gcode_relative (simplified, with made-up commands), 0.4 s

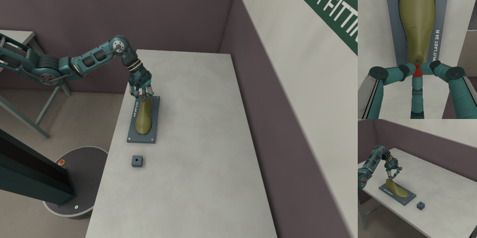R 557 -174 131, 2 5 -100, -40 92 4, 10, tips 0 -12 151, 12 7 151, -12 7 151. Base. Camera 358 -696 724, 36 44 -82, 81 -58 4

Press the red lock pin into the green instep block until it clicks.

G91 G1 X0.2 Y-0.7 Z-9.9 A0.0 B0.0 C0.0 S34.1
